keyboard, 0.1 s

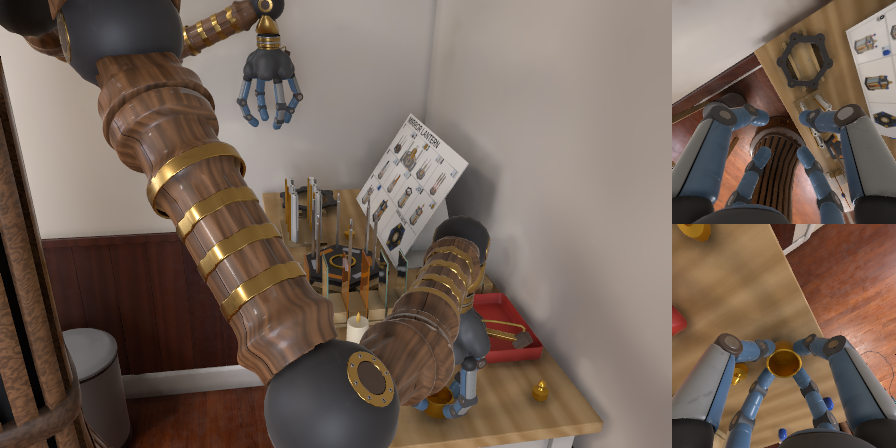R 188 661 720, -1 100 0, -91 0 -42, 43, tips 0 -31 178, 31 1 179, 0 32 179, -32 0 179. L -160 411 1460, 0 100 0, 89 0 45, 66, tips 0 43 179, 42 0 179, 0 -42 179, -42 0 179. Camera 694, 1 44 90, 100 -3 0

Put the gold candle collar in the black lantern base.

R> a1 r12 w1 x15
